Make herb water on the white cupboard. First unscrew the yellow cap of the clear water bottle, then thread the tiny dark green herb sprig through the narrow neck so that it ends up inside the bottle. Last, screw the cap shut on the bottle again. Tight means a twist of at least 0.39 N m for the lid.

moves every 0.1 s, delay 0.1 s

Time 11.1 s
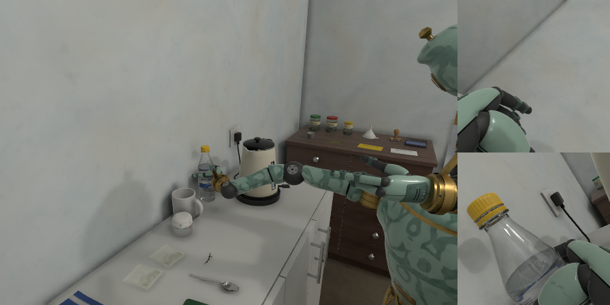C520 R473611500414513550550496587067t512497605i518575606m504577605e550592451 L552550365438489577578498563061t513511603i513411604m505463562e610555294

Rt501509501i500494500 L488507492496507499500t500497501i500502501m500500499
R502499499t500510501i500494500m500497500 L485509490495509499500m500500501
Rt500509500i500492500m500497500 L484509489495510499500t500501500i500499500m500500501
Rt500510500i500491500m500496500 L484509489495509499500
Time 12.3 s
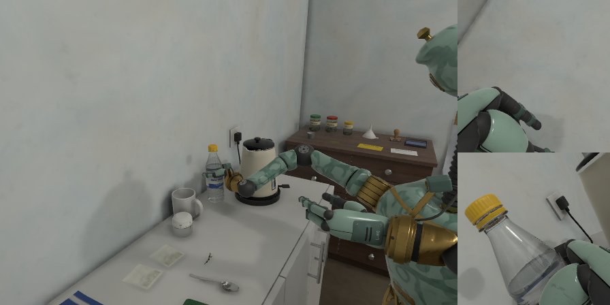C520 R481606487407513534534496594036t511513604i518563604m504562604e562582464 L534562355471509595596503529020t513484607i513439608m505463561e611568284

R515497463500480500500t504520496 L486506490496506500500t500503499i500498499
R513497459500476500500 L486506487495507500500t500501499i500497499
R510497455500474500500t504522496i499485497m500495499 L486509488495509499500t500501499i500495499
R507498454500474500500t504522495i499484496m500494498 L485510489495510498500t500500499i500499500
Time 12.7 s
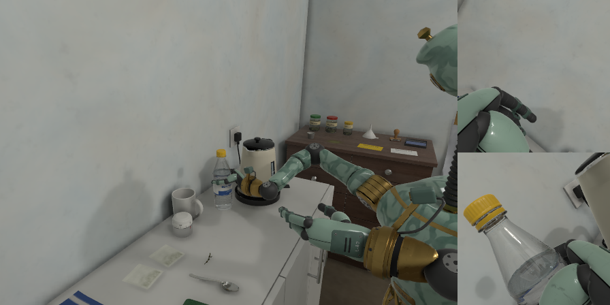C520 R488605470401513504503496600034t511515603i518561605m504560604e573585473 L528564351481515597598504518040t513497605i513426606m505463562e611554295

R505498455501474500500t505523495i499483496 L484511489495509498500t500495500i500506500
R505498456501473500500t505524494 L485510490495509499500t500497500i500502500
R506498456500473500500t505525494m500494498 L485509491495509499500t500493500i500506500
R507498456500473500500 L485509492495509499500t500499500i500501500
